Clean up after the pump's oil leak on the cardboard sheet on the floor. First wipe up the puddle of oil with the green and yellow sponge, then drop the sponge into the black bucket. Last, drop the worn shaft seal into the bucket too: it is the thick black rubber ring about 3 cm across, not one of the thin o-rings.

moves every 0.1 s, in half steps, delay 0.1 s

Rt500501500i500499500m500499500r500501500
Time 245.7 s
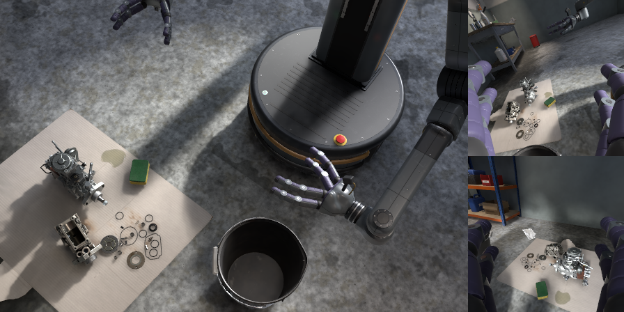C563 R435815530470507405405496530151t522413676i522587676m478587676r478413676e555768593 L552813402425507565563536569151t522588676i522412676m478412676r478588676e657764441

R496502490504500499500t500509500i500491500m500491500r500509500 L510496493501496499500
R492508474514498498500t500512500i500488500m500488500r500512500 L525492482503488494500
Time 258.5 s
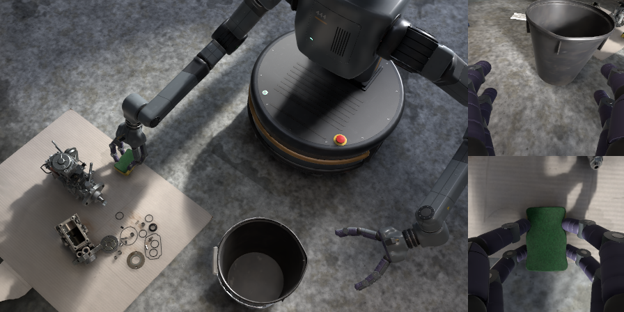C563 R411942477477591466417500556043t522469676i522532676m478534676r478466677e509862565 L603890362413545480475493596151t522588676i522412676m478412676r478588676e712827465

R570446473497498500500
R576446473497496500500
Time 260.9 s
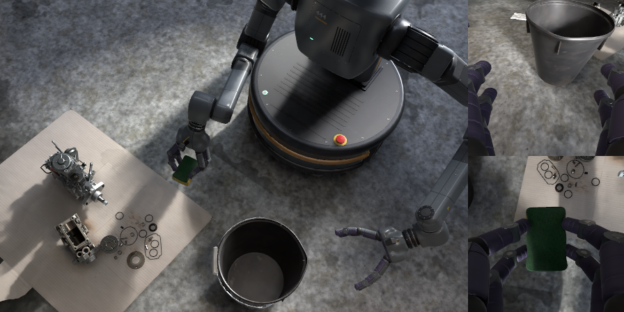C563 R473895442479589460411500546043t522469676i522532676m478534676r478466677e530869561 L603890362413545480475493596151t522588676i522412676m478412676r478588676e712827465

R556448426497494500500
R555448427497494500500
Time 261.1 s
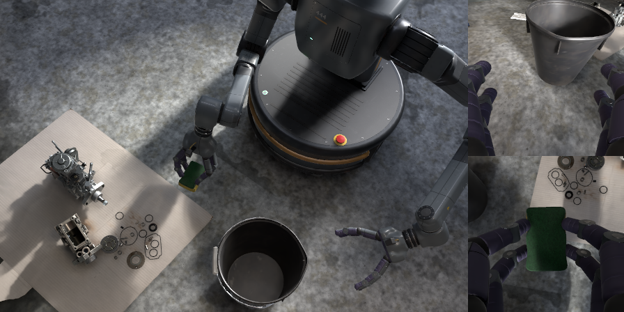C563 R479890434480589459411500545043t522469676i522532676m478534676r478466677e529869555 L603890362413545480475493596151t522588676i522412676m478412676r478588676e712827465

R556450426497496500500
R558454424497496500500
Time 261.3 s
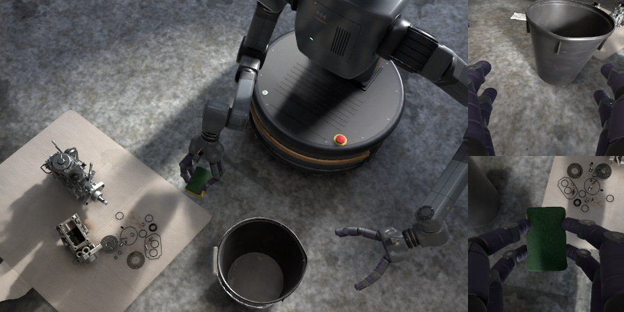C563 R484885428480589458410500544043t522469676i522532676m478534676r478466677e529869551 L603890362413545480475493596151t522588676i522412676m478412676r478588676e712827465

R559458423499494501500e501490428
R562462423499494501500e501486431
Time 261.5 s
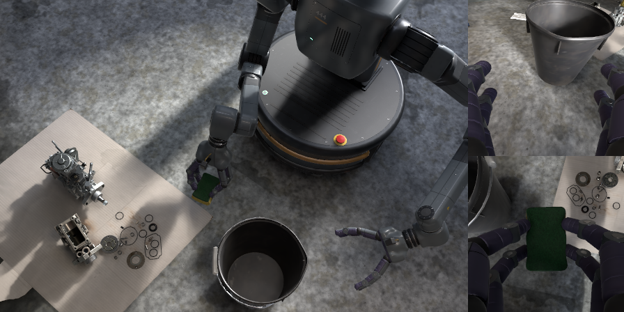C563 R492880417481588458409500541043t522469676i522532676m478534676r478466677e529868539 L603890362413545480475493596151t522588676i522412676m478412676r478588676e712827465

R565468423497494500500e507484431
R566474422e514482433
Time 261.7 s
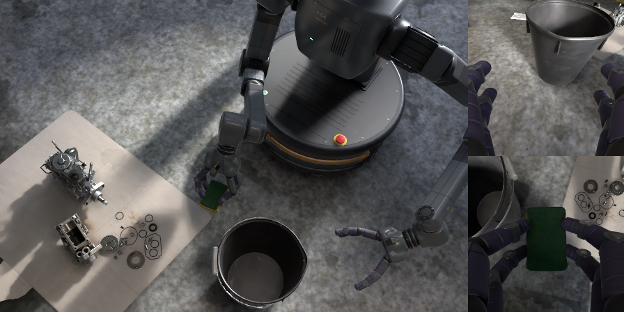C563 R497877411481588457408500540043t522469676i522532676m478534676r478466677e529867535 L603890362413545480475493596151t522588676i522412676m478412676r478588676e712827465

R568480420497496500500e516480435
R569486422497494500500e519478438
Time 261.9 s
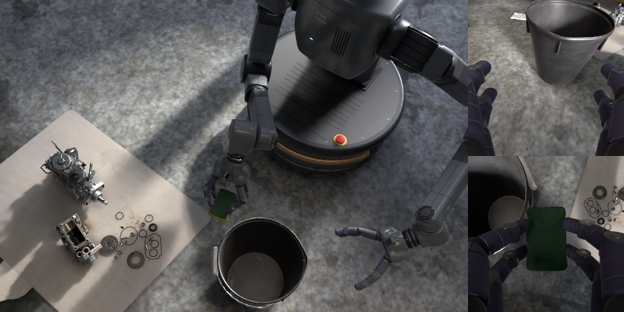C563 R504874402482588456408500539043t522469676i522532676m478534676r478466677e531865527 L603890362413545480475493596151t522588676i522412676m478412676r478588676e712827465

R571496423497494500500e520478443
R571502423497494500500e516476447
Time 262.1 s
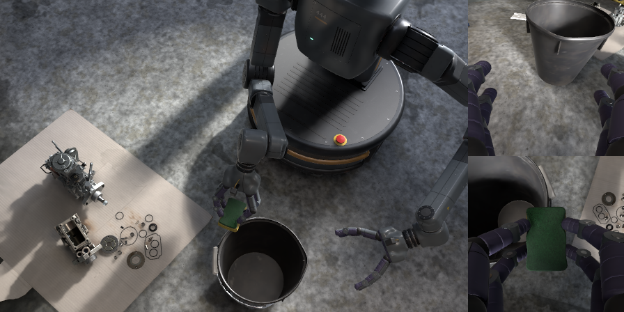C563 R514873391483588456407500537043t522469676i522532676m478534676r478466677e534861517 L603890362413545480475493596151t522588676i522412676m478412676r478588676e712827465

R571510423497494500500e493472452
R568522426497496500500e492472453
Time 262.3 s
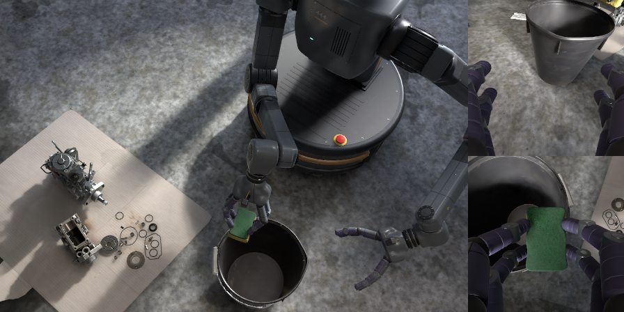C563 R519874385483588455406500535043t522469676i522532676m478534676r478466677e535860514 L603890362413545480475493596151t522588676i522412676m478412676r478588676e712827465

R558534433497496500500e490474460
R550542442497496500500e488478467
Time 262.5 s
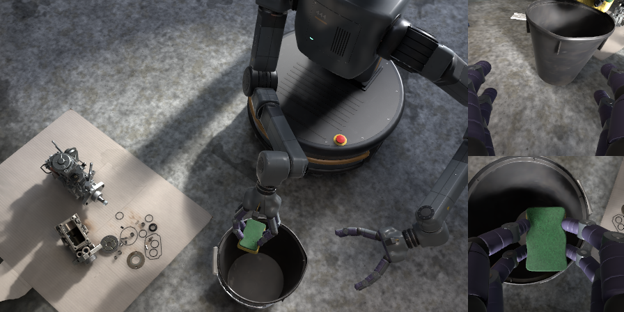C563 R527877377483587455406500534043t522469676i522532676m478534676r478466677e533856508 L603890362413545480474493596151t522588676i522412676m478412676r478588676e712827465

R536542456e495484477
R524538470
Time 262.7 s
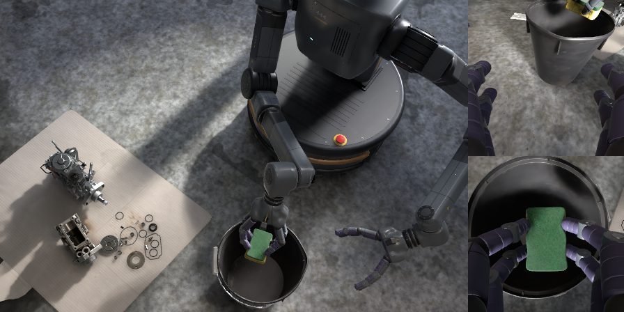C563 R532882370483587454406499533043t522469676i522532676m478534676r478466677e532852503 L603890362413545480474493596151t522588676i522412676m478412676r478588676e712827465

R510524485
hold
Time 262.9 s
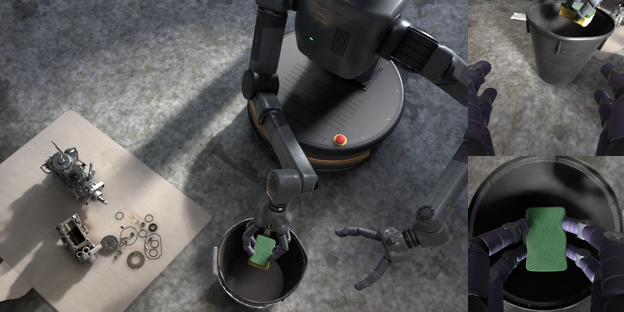C563 R533885368484587454406500533043t522469676i522532676m478534676r478466677e533852502 L603890362413545480475493596151t522588676i522412676m478412676r478588676e712827465

hold
hold
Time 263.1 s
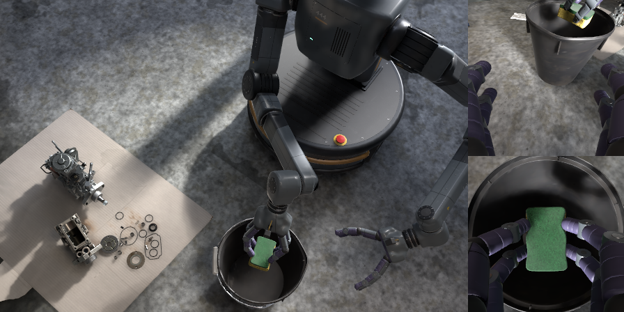C563 R533885368484587454406500533043t522469676i522532676m478534676r478466677e533852502 L603890362413545480475493596151t522588676i522412676m478412676r478588676e712827465

Ri500498500r500504499
Rt500493502i500506502m500503502r500496501
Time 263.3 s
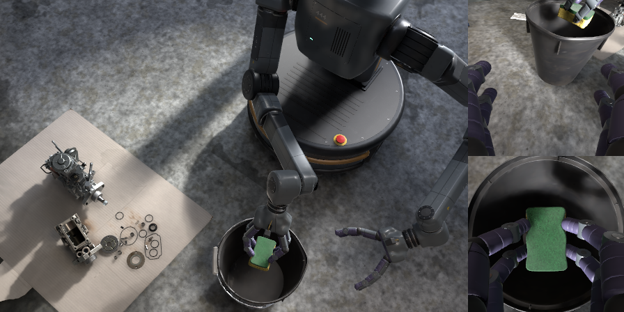C563 R533885368484587453405500533043t522469676i522532676m478534676r478466677e533852502 L603890362413545480475493596151t522588676i522412676m478412676r478588676e712827465

Rt500475505i500525504m500522504r500479503
Rt500458503i500538502m500536502r500458502
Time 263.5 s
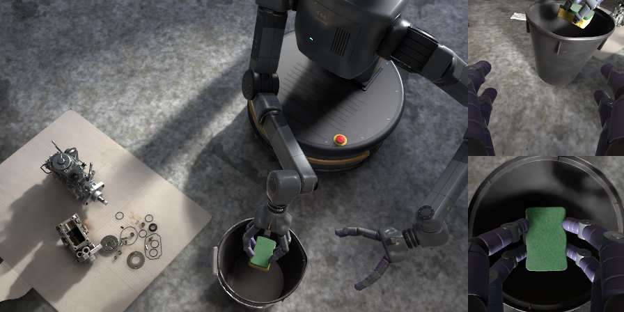C563 R533885368484587453405500533050t522465677i522535677m478537677r478463677e533852502 L603890362413545480475493596151t522588676i522412676m478412676r478588676e712827465

Rt500454498i500548498m500547498r500454498
Rt500469496i500535496r500466496
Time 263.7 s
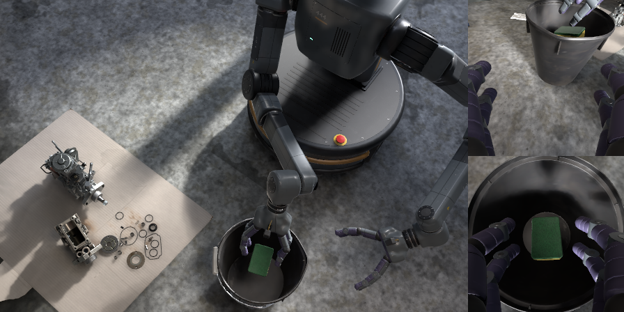C563 R533885368484587453405500533118t522430680i522567680m478567680r478430680e533852502 L603890362413545480475493596151t522588676i522412676m478412676r478588676e712827465

Rt500484496m500520496r500482496
Rt500494498r500493498
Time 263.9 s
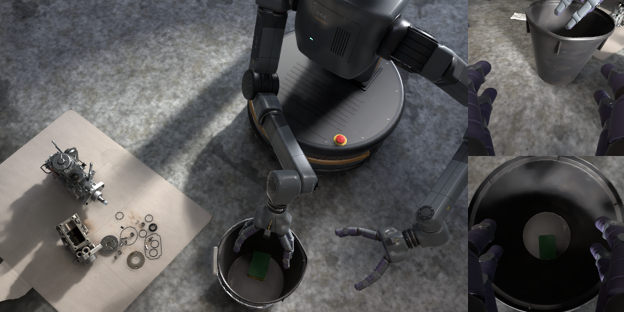C563 R533885368484587453405500533150t522416677i522585677m478585677r478415677e533852502 L603890362413545480475493596151t522588676i522412676m478412676r478588676e712827465

Rt500496499i500502499
Rt500497499
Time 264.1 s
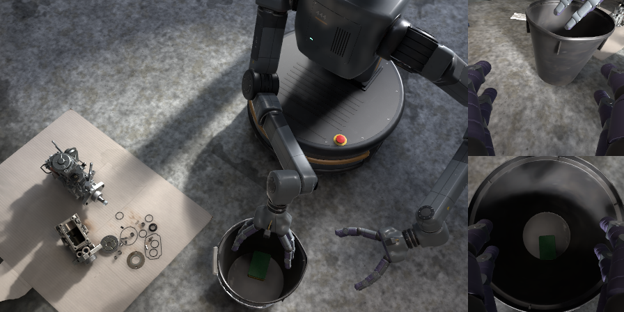C563 R533885368484587453405500533151t522414676i522587677m478587676r478413676e533852502 L603890362413545480475493596151t522588676i522412676m478412676r478588676e712827465

hold
R499496501t500507500i500496500m500496500r500504500
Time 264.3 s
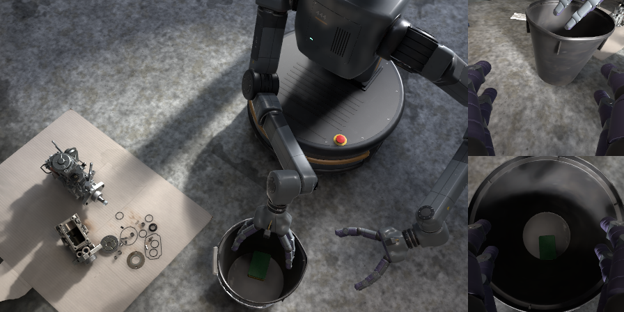C563 R533885368484587453405500533151t522412676i522587676m478587676r478412676e533852502 L603890362413545480475493596151t522588676i522412676m478412676r478588676e712827465

R487476507t500513500i500488500m500488500r500512500
R470456512t500512500
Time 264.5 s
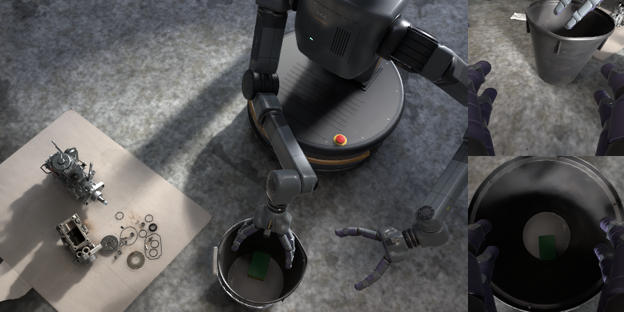C563 R533885368484587453405500533150t522416676i522585676m478585676r478415676e533852502 L603890362413545480475493596151t522588676i522412676m478412676r478588676e712827465

R443452521500498500500t500509500i500490500m500489500r500511500
R420462528500496500500t500506500i500490500m500489500r500511500
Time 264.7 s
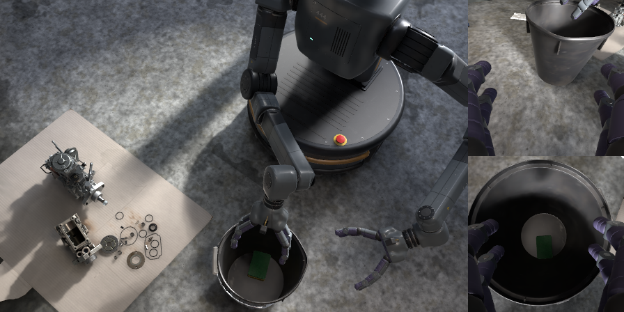C563 R529879370484587453405500532132t522424676i522576676m478576676r478424676e532852503 L603890362413545480475493596151t522588676i522412676m478412676r478588676e712827465

R405476533497492500500t500505500i500489500m500489500r500511500e448508532
R400488533497490500500t500505500i500490500m500489500r500511500e444508536
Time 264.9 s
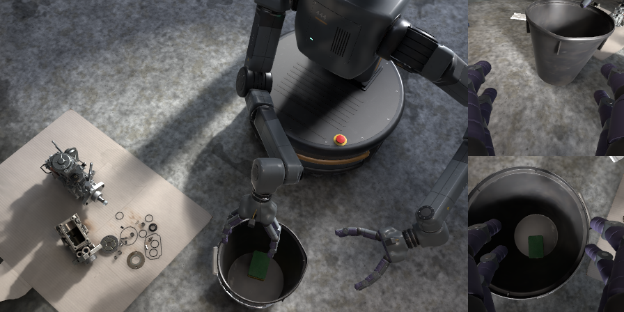C563 R520875373485587452405500530123t522428676i522571676m478570676r478430676e528853505 L603890362413545480475493596151t522588676i522412676m478412676r478588676e712827465

R395498535499490501500t500506500i500490500m500489500r500511500e448508538
R398504535499492501500t500507500i500489500m500489500r500511500e452506539
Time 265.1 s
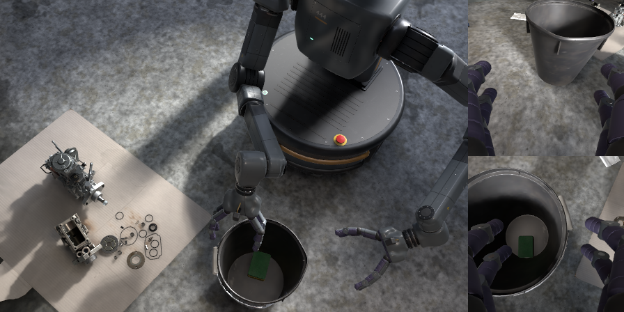C563 R508875377487586451404500526114t522431676i522564676m478563676r478436676e522854509 L603890362413545480475493596151t522588676i522412676m478412676r478588676e712827465

R398512535497492500500t500508500i500489500m500489500r500511500
R400522536497490500500t500509500i500489500m500489500r500511500
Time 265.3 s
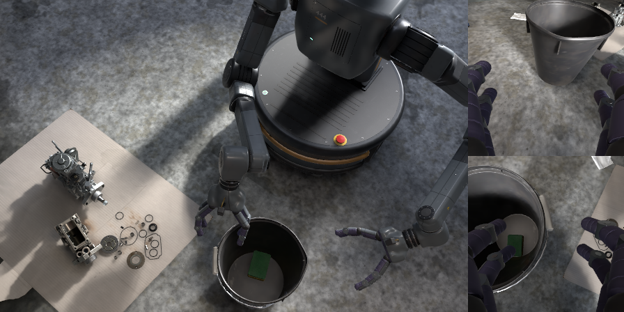C563 R495876382489585449403501522100t522437676i522556676m478555676r478444676e514855516 L603890362413545480475493596151t522588676i522412676m478412676r478588676e712827465

R404536535497490500500t500509500i500489498m500488496r500511497
R408544534497492500500t500509500i500489493m500488491r500512492
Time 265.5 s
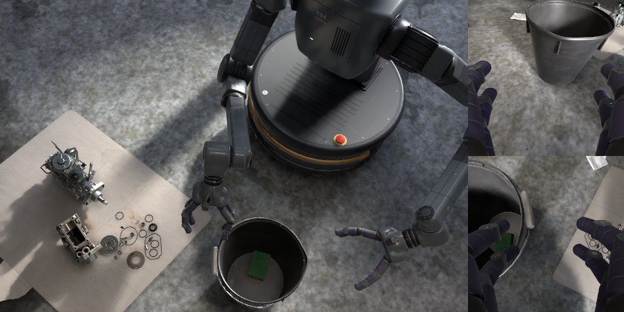C563 R484879386491585448402501518088t522443676i522550676m478548676r478451676e510856521 L603890362413545480475493596151t522588676i522412676m478412676r478588676e712827465

R414556531499492501500t500509500i500488487m500488485r500512486
R420568531499490501500t500509500i500487482m500488484r500513483e469502540
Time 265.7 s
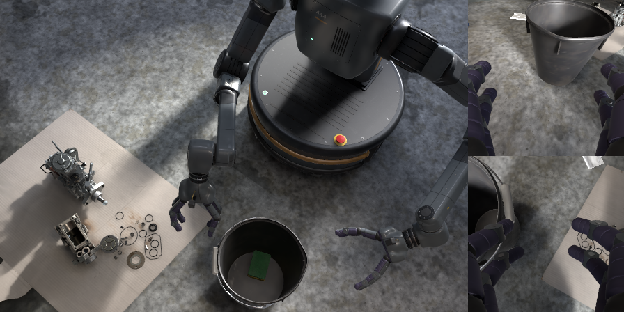C563 R475885389492585447401501515074t522448676i522541670m478539668r478460669e507856525 L603890362413545480475493596151t522588676i522412676m478412676r478588676e712827465

R431578529497490500500t500511492i500489486m500489488r500511487e473502539
R435582527496492501500t500512486i500491492m500497494r500504493
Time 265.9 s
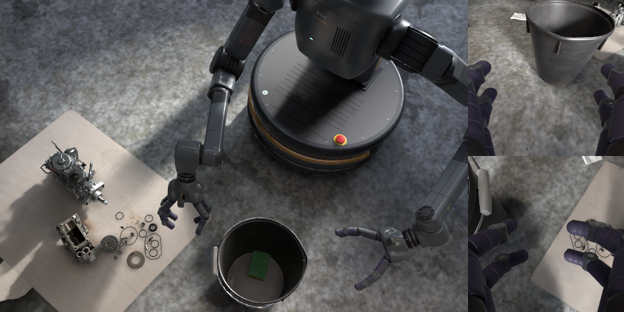C563 R467894392495584446401501511059t522454675i522533659m478532658r478468658e504856529 L603890362413545480475493596151t522588676i522412676m478412676r478588676e712827465

R443588523496492501500t500512482i500497498m500498498r500502498
R445592524497490500500t500512486i500497499m500498499r500502499
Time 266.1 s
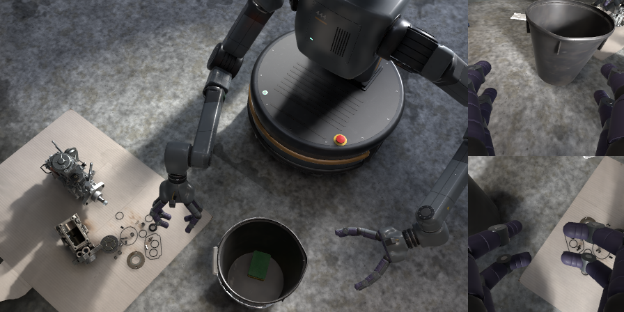C563 R462900394495584445400500509050t522461666i522530656m478531656r478469656e504856530 L603890362413545480475493596151t522588676i522412676m478412676r478588676e712827465

R447590525497490500500t500509493i500499499m500499499r500501499
R447588525496490501500t500499505i500495498m500496498r500504498
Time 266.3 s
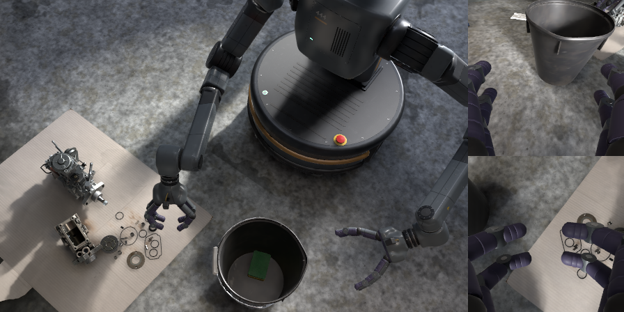C563 R456911397498583444400501505041t522469657i522529656m478530656r478470656e503856532 L603890362413545480475493596151t522588676i522412676m478412676r478588676e712827465

R447590525496492501500t500493506i500499500m500499500r500502500
R445588524499492501500t500499498
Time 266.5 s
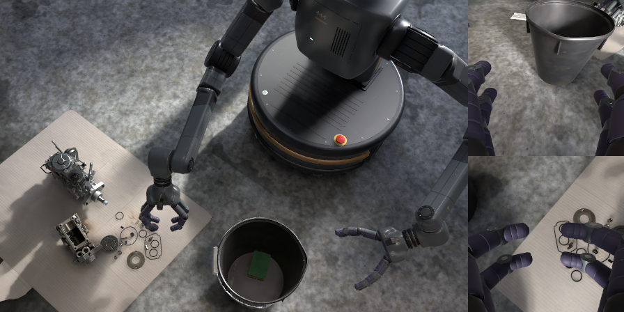C563 R451921400500582443400500501040t522468660i522527655m478528655r478472655e501855532 L603890362413545480475493596151t522588676i522412676m478412676r478588676e712827465

R450580522499492501500t500504494m500500501r500500501
R455568520497494500500
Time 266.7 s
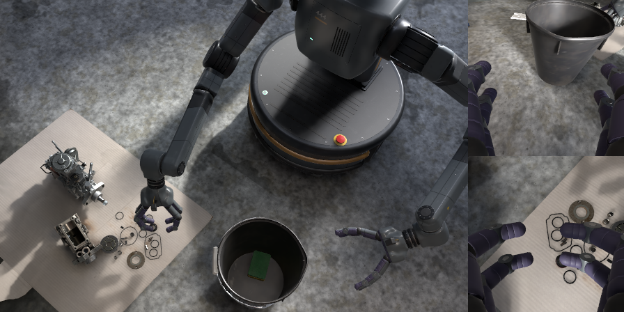C563 R445930402501582443400500498041t522467659i522527656m478528656r478472656e500854531 L603890362413545480475493596151t522588676i522412676m478412676r478588676e712827465

R464554517
R473538512t500502500
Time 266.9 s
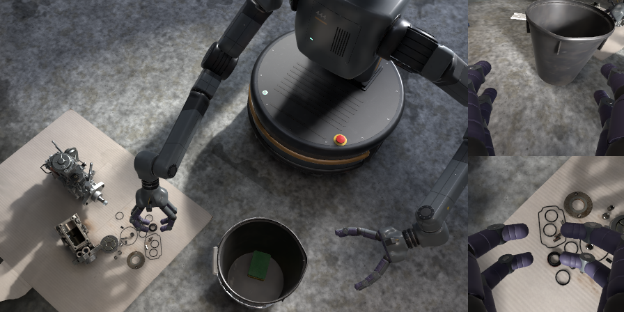C563 R440937404503581442400501496038t522470656i522528656m478528656r478472656e499852528 L603890362413545480475493596151t522588676i522412676m478412676r478588676e712827465

R484520507
R494508503501500501500
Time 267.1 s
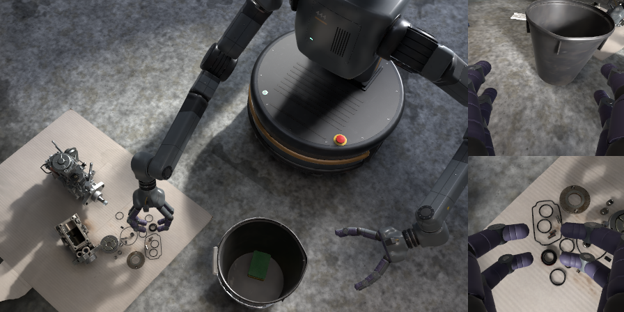C563 R437941406503581442400501496037t522471656i522528656m478528656r478472656e498851525 L603890362413545480475493596151t522588676i522412676m478412676r478588676e712827465

hold
hold
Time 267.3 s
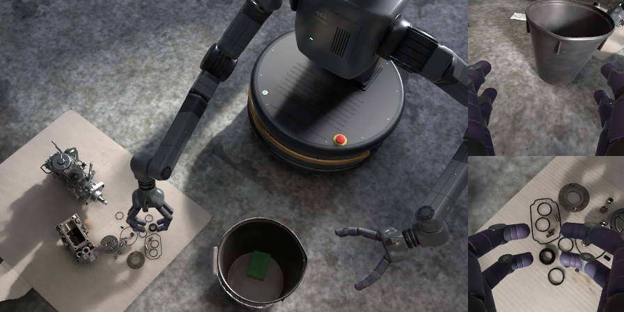C563 R437941406503581442400500496037t522472656i522528656m478528656r478472656e498850524 L603890362413545480475493596151t522588676i522412676m478412676r478588676e712827465

R500520500
R499540501
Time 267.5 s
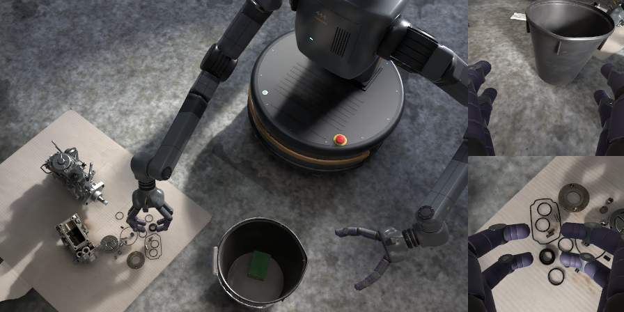C563 R437942406502581442400500496037t522472656i522528656m478528656r478472656e498850524 L603890362413545480475493596151t522588676i522412676m478412676r478588676e712827465

R500544500
R500536500
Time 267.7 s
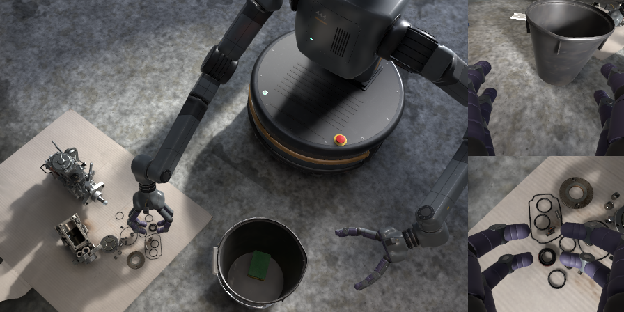C563 R437948406503581442400500496037t522472656i522528656m478528656r478472656e499848519 L603890362413545480475493596151t522588676i522412676m478412676r478588676e712827465

R500528500
R499518501
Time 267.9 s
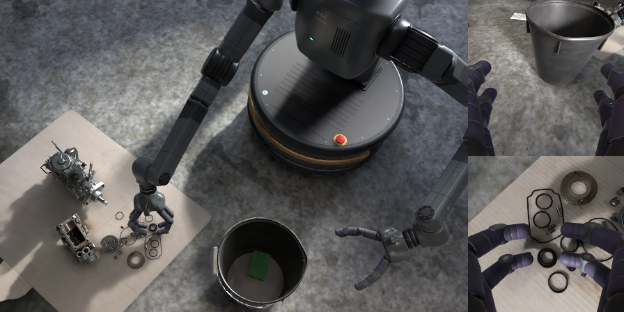C563 R437951406503581442400500496037t522472656i522528656m478528656r478472656e499847517 L603890362413545480475493596151t522588676i522412676m478412676r478588676e712827465

R500508500
R500504500
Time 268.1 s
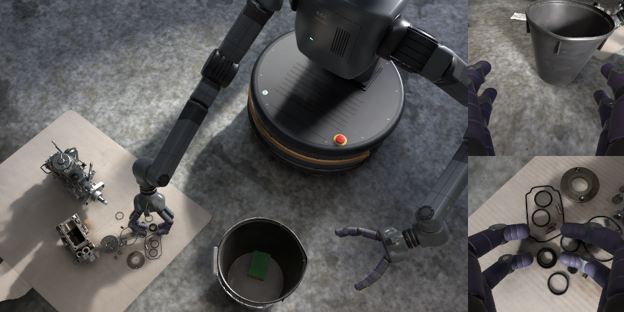C563 R437952406503581442400500496037t522472656i522528656m478528656r478472656e499845514 L603890362413545480475493596151t522588676i522412676m478412676r478588676e712827465

hold
hold
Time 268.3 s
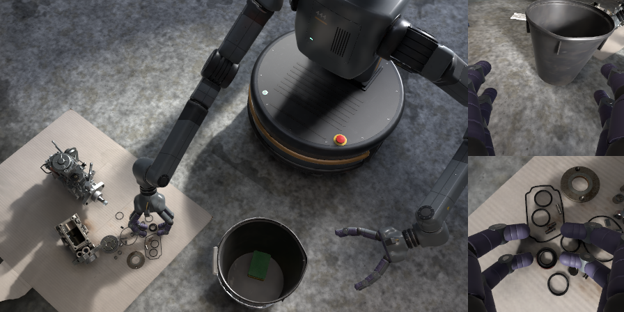C563 R437952406502581442400500496037t522472656i522528656m478528656r478472656e499845513 L603890362413545480475493596151t522588676i522412676m478412676r478588676e712827465

hold
hold
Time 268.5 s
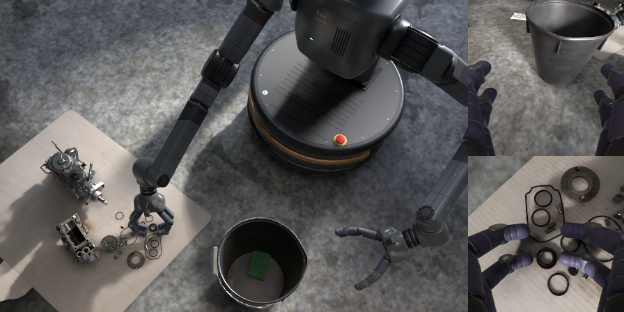C563 R437952406502582442400500496037t522472656i522528656m478528656r478472656e499845513 L603890362413545480475493596151t522588676i522412676m478412676r478588676e712827465

Rt500504500i500496500m500496500r500504500
Rt500505500i500495500m500495500r500505500
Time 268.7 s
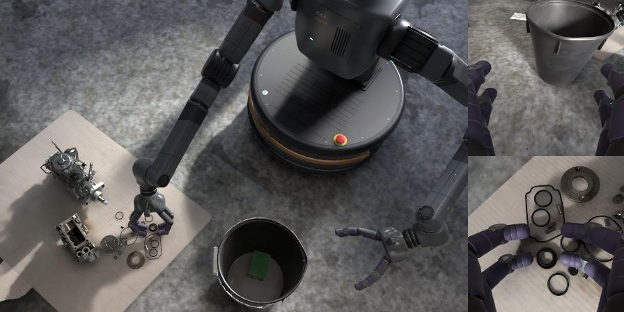C563 R437952406502582442400500496036t522472656i522527656m478528656r478473656e499845513 L603890362413545480475493596151t522588676i522412676m478412676r478588676e712827465

hold
Rt500503500i500496500m500495500r500505500
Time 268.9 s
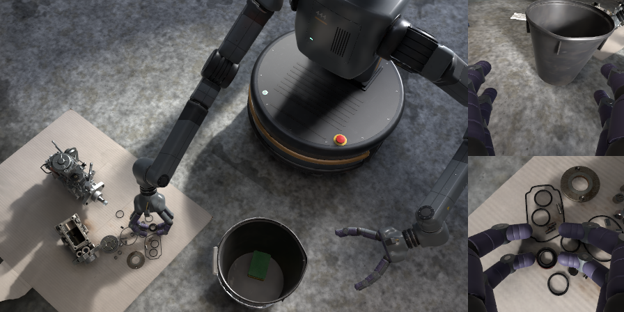C563 R437952406502582442400500496029t522475656i522524656m478525656r478475656e499845513 L603890362413545480475493596151t522588676i522412676m478412676r478588676e712827465

Rt500502500i500497500
Rt500503500m500500501r500500501
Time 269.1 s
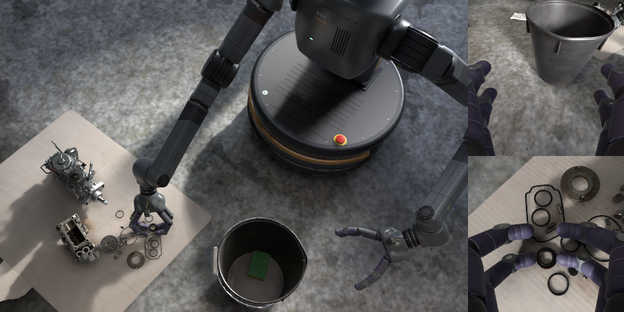C563 R437952406502582442400500496025t522477656i522522656m478523656r478477656e499845513 L603890362413545480475493596151t522588676i522412676m478412676r478588676e712827465

Rt500499499i500498499m500498499r500502499
Rt500500498i500496498m500495497r500505497
